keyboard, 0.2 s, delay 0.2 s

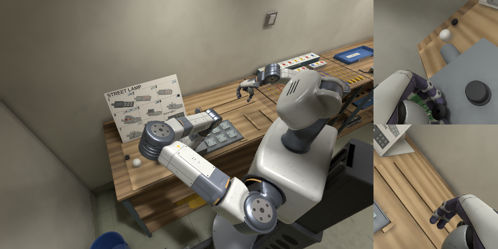R 309 674 844, 0 100 0, -71 0 71, 42, tips 15 18 124, 24 75 126, 6 75 125, -10 40 66, -21 39 60. L -12 763 543, 0 100 0, 91 0 42, 19, tips 15 -28 124, 24 -63 126, 6 -62 125, -10 -43 56, -22 -42 51. Base. Camera 854, -3 72 69, 100 4 0

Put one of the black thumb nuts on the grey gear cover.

R> x1 L> a2 f1 s2 z5 thumb 0 8 1 index 0 -5 1 middle 0 -4 1
